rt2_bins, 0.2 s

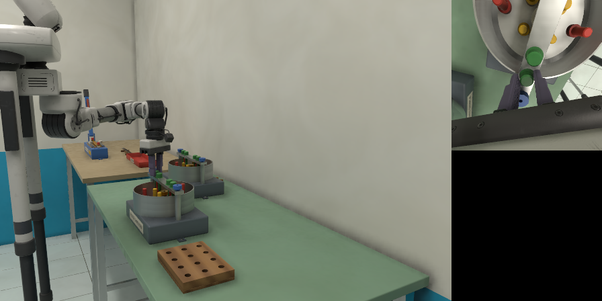R 541 -83 988, 0 -1 -100, -79 -61 0, 23. Base. Camera 322 -1365 1290, 35 92 -17, 94 -35 1

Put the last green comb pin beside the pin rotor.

0 128 128 128 128 128 128 175 128 128 128
